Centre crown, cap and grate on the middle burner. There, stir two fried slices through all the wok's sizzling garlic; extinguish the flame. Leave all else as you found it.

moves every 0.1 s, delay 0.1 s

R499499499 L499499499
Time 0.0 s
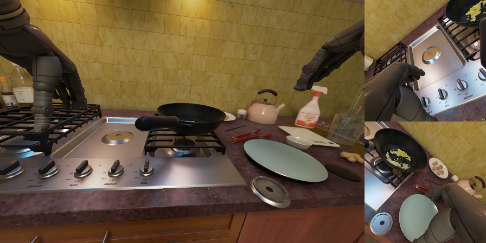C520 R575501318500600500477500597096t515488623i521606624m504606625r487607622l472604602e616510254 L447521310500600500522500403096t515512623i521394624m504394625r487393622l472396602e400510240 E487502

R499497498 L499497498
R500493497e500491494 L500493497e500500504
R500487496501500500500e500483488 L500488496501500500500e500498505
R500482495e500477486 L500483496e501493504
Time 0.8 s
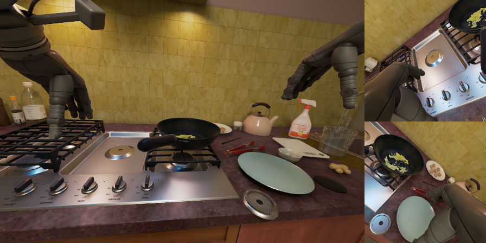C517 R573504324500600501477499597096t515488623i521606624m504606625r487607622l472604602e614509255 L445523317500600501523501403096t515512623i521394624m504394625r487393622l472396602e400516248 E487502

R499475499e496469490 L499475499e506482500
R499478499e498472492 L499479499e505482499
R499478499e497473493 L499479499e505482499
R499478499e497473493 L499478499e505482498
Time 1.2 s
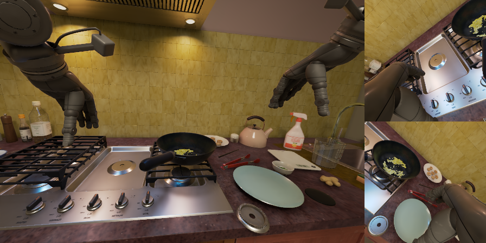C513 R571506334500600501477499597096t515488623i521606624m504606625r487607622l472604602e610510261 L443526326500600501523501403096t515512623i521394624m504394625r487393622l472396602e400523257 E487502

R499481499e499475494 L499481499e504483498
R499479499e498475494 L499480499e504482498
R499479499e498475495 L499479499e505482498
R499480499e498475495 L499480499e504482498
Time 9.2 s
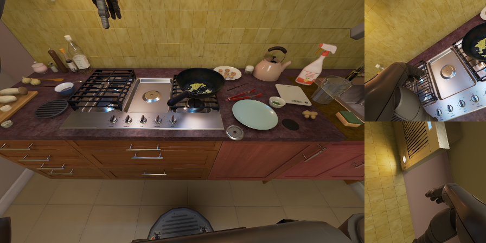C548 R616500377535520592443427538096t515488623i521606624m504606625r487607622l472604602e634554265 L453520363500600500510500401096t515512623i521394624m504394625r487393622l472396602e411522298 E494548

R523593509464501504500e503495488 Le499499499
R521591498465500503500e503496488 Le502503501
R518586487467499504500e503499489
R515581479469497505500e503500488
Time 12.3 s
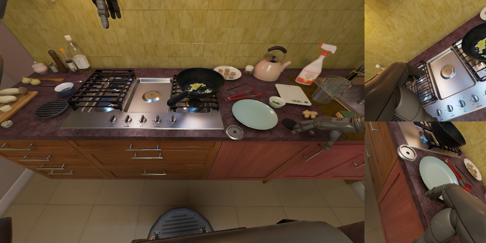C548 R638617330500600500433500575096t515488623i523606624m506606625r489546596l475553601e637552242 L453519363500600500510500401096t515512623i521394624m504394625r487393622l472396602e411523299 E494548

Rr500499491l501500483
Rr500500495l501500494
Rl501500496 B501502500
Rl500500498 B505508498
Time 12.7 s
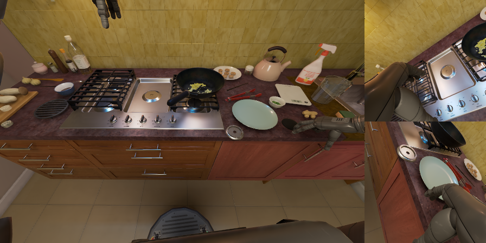C548 R638617330500600500433500575096t515488623i524605624m506606625r490541570l479539563e637552242 L453519363500600500510500401096t515512623i521394624m504394625r487393622l472396602e411523299 E494548

Rl500500499 B510516496
L495501501500500499500 B516525495
B521534493
B526542491
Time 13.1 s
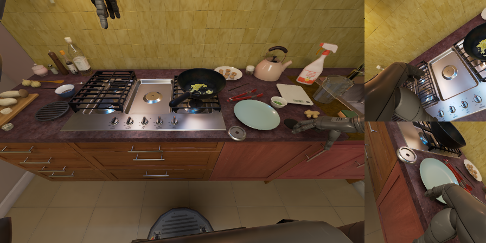C548 R637617330500600500433500575096t515488623i524605624m506606625r490540566l479539560e635552242 L452519363500600500510500401096t515512623i521394624m504394625r487393622l472396602e409523300 E494548

L496501503 B529547490
B532551490
B534554489
B535555488
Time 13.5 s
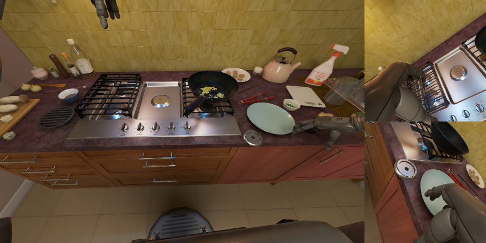C548 R638616330500600500433500575096t515488623i524605624m506606625r490540566l479539560e634552243 L452519363500600500510500401096t515512623i521394624m504394625r487393622l472396602e408523301 E494548

B535555488
B534555488
B532552489
B529547490
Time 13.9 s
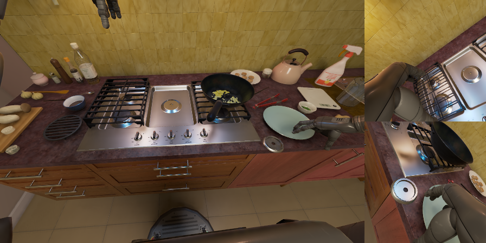C548 R638617330500600500433500575096t515488623i524605624m506606625r490540566l479539560e637552241 L453519363500600500510500401096t515512623i521394624m504394625r487393622l472396602e411523299 E494548

B526541491
B521534493
B517527494
B511518496
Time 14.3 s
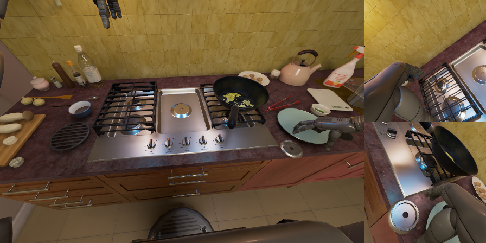C548 R639616330500600500433500575096t515488623i524605624m506606625r490540566l479539560e637552242 L453520363501600500510499401096t515512623i521394624m504394625r487393622l472396602e411523300 E494548

B505509498
hold
hold
hold
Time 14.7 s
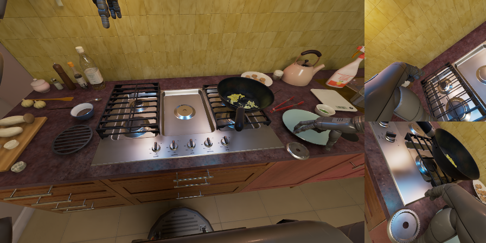C548 R639616330500600500433500575096t515488623i524605624m506606625r490540566l479539560e639552240 L453520363501600500510500401096t515512623i521394624m504394625r487393622l472396602e413523298 E494548

hold
hold
hold
hold
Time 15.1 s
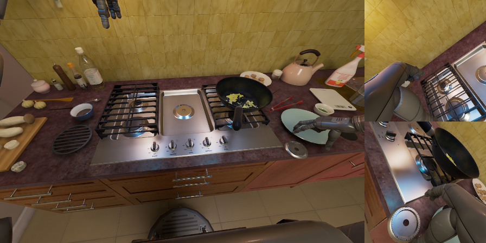C548 R638617330500600500433500575096t515488623i524605624m506606625r490540566l479539560e637552242 L453519363500600500510500401096t515512623i521394624m504394625r487393622l472396602e411523299 E494548

hold
hold
hold
R499503499
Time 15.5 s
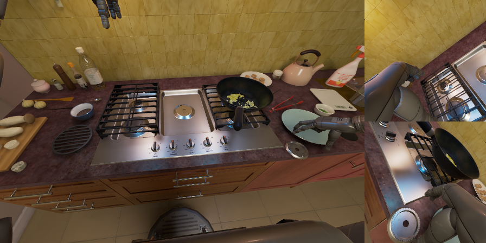C548 R638617330500600500433500575096t515488623i524605624m506606625r490540566l479539560e638552242 L453519363500600500510500401096t515512623i521394624m504394625r487393622l472396602e412523299 E494548

R498509499
R499515499
R499520500
R499523500
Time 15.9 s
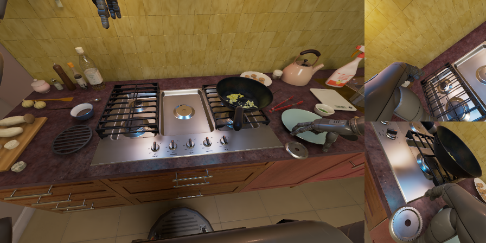C548 R638621330500600500433500575096t515488623i524605624m506606625r490540566l479539560e638552242 L453519363500600500510500401096t515512623i521394624m504394625r487393622l472396602e411523299 E494548

R500523499
R500520499
R499517499
R499512499
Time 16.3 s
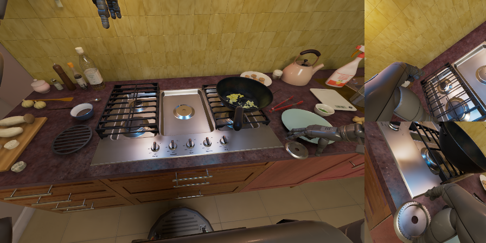C548 R638631330500600500433500575096t515488623i524605624m506606625r490540566l479539560e637553246 L453519363500600500510500401096t515512623i521394624m504394625r487393622l472396602e411523299 E494548

R499509499
R498507499
R499504499
R499501499
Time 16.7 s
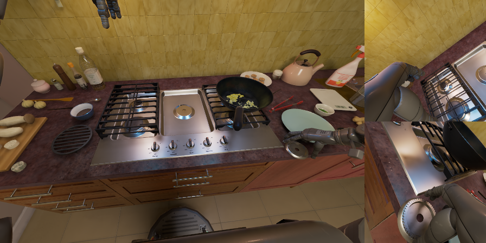C548 R638636330500600500433500574096t515488623i524605624m506606625r490540566l479539560e637554248 L453519363500600500510500401096t515512623i521394624m504394625r487393622l472396602e411523299 E494548

hold
hold
Rt500503501i500494501m500497500
Rt500505501i500492501m500495500
Ri500493501m500495500
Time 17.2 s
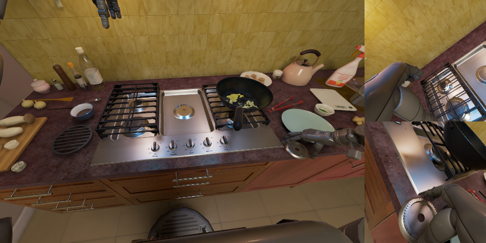C548 R638637330500600500433500575096t515488623i524604625m506606625r490540566l479539560e637554248 L453519363500600500510500401096t515512623i521394624m504394625r487393622l472396602e411523299 E494548

Rt500505501i500495500m500495500
Rt500506500i500495500m500495500
Rm500495500
Rt500504500i500496500m500495500
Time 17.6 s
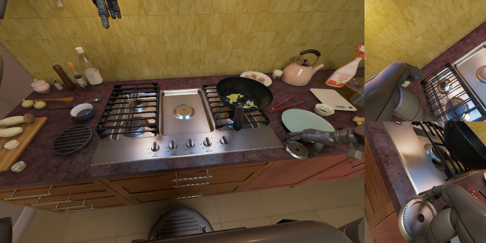C548 R638637330500600500433500575087t515495625i524595626m506599625r490540566l479539560e637554248 L453519363500600500510500401096t515512623i521394624m504394625r487393622l472396602e411523299 E494548

Rt500499500i500501500m501495500
Ri500501500m501495500
Rm500495500
Rt500507501i500497500m500498500
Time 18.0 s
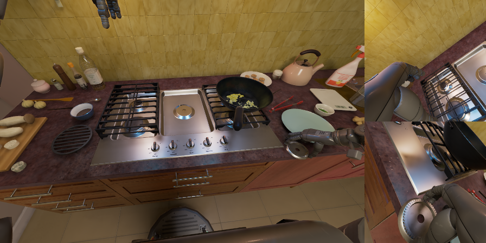C548 R638637330500600500433500575084t515495624i524595625m507593625r490540566l479539560e637554248 L453519363500600500510500401096t515512623i521394624m504394625r487393622l472396602e411523299 E494548

Rt500512501i499495500r500500498l500500498
Rm500499500r500500497
Rt500509501m500496500l500500498
Rt500507501i500495501m500494500r499500498l500501498
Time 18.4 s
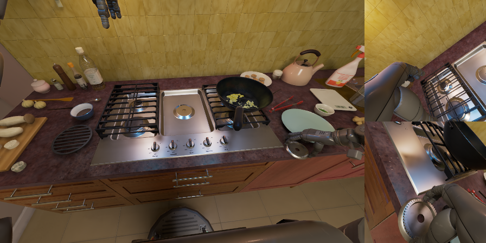C548 R638637330500600500433500575081t515498624i524593625m506594625r491540565l479539558e637554248 L453519363500600500510500401096t515512623i521394624m504394625r487393622l472396602e411523299 E494548

hold
Rm500495500
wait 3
R499498499
hold
hold
R498497500
R498496500
R499494501
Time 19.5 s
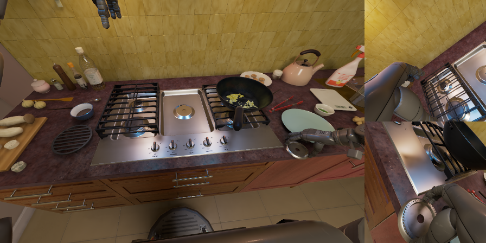C548 R638636330500600500433500575080t515497624i524592626m506592625r490540563l478540557e637554248 L453519363500600500510500401096t515512623i521394624m504394625r487393622l472396602e411523299 E494548

R499493502
R499493502
R498494501
hold
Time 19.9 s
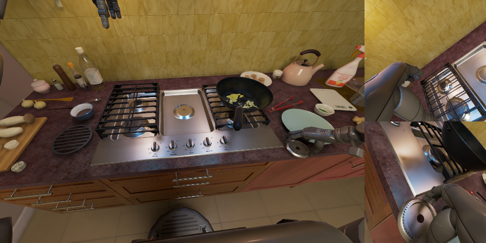C548 R638634331500600500433500575080t515498624i524592626m506592625r490540563l478540557e637554248 L453519363500600500510500401096t515512623i521394624m504394625r487393622l472396602e411523299 E494548

hold
hold
R496496501
R491493503t500508501m500496500r500501499l501500499
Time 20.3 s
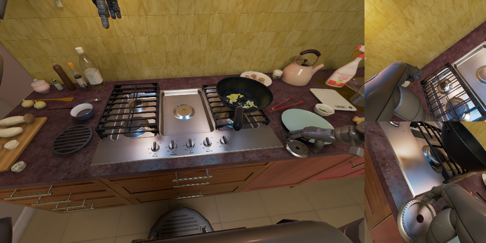C548 R638634331500600500433500575077t515499625i524591626m506592625r490540563l478540557e637554248 L453519363500600500510500401096t515512623i521394624m504394625r487393622l472396602e411523299 E494548

R484490505500501500500t500509501i499496500r500501498
R479488508500502500500t501511501i499495500m500495500
R474488511500503500500m500494499l500500499
R471488513500504500500t501513500i500494500r500500498l500500499
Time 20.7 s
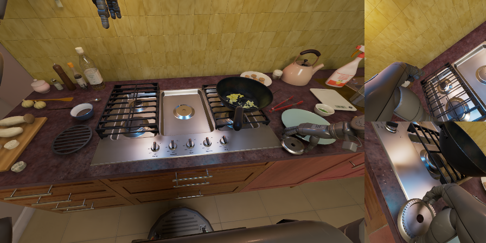C548 R631630334500600500435500576077t515500625i524591626m506591626r490541561l479540556e637553247 L453519363500600500510500401096t515512623i521394624m504394625r487393622l472396602e411523299 E494548

R470489513500504500500t500514500i500493500m500493499l500500498
R472490513501504500500t500516500i499492500m500492499r500501498
R478493510501504500500t500517501i499491501m500491500l500501499
R484494507500503500500t500519501r500501499l500501499
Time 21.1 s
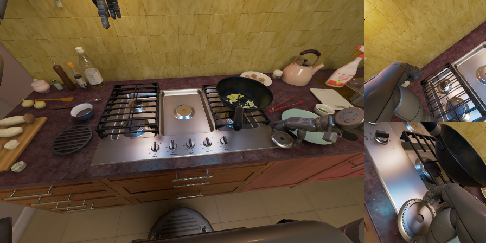C548 R619626340500600500440500580076t515500624i524591625m506591625r490542559l478540554e637553249 L453519363500600500510500401096t515512623i521394624m504394625r487393622l472396602e411523299 E494548

R491496503
Rt500521500i499489500m500489499r500500499
hold
Rt501523500i499488500m500488499r500501498l501500499
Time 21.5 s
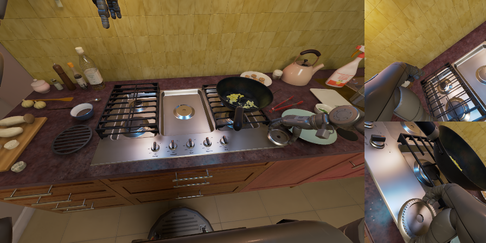C548 R616626342500600500441500581075t515501625i524591626m506591625r490542558l478541553e637553250 L453519363500600500510500401096t515512623i521394624m504394625r487393622l472396602e412523299 E494548

R498496499
R496489499500502500500
R493480500500503500500t501524499i499488500l500501499
R488468501500504500500
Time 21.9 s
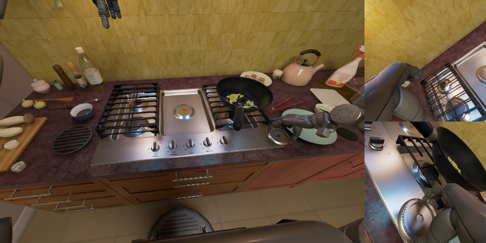C548 R616623342500600500443500582075t515501625i524591626m506591625r490543557l479541552e637553250 L453519363500600500510500401096t515512623i521394624m504394625r487393622l472396602e411523299 E494548

R484459502500505500500
R482452502500506500500
R481449502500507500500
R478450504500508500500
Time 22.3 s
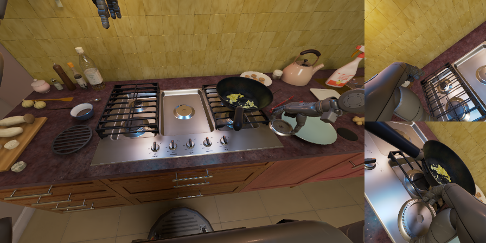C548 R609606343500600500449500586075t515501624i524591626m506591625r490543557l478542551e637552248 L453519363500600500510500401096t515512623i521394624m504394625r487393622l472396602e411523299 E494548

R473455506500509500500
R467462509500510500500
R462467512500511500500
R456473515500512500500
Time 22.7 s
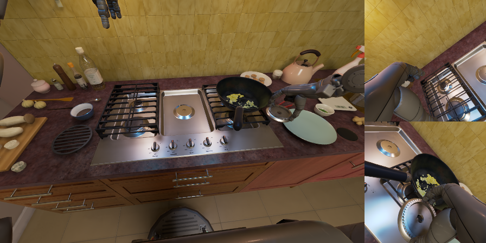C548 R597588346500600500462500592075t515501624i524591626m506591625r490543557l478542551e637552252 L453519363500600500510500401096t515512623i521394624m504394625r487393622l472396602e412523299 E494548

R453478518500513500500e490495541 Le500500500
R452484520500513500500e486492545
R452489522500512500500e482491547
R452496523500511501500
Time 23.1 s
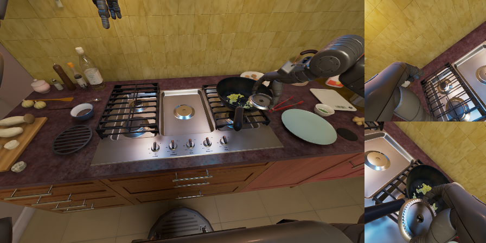C548 R578580355501600500479500598075t515501624i524591626m506591625r490543557l478542551e633550269 L453520363500600500510500401096t515512623i521394624m504394625r487393622l472396602e412523299 E494548

R453499525501510501500
R453502527500510500500
R453504528500509500500
R453504527500509500500
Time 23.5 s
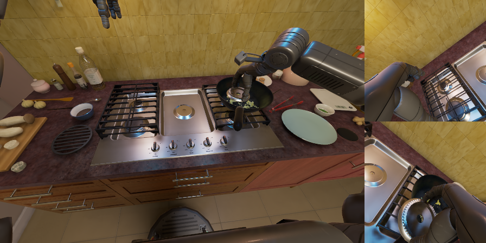C548 R558580366500600499495501600075t515501624i524591626m506591625r490543557l478542551e622547290 L453519363500600500510500401096t515512623i521394624m504394625r487393622l472396602e412523299 E494548

R453504527501509500500
R453504527501509500500e456495536
R454505527501509500500
R454506528501508500500
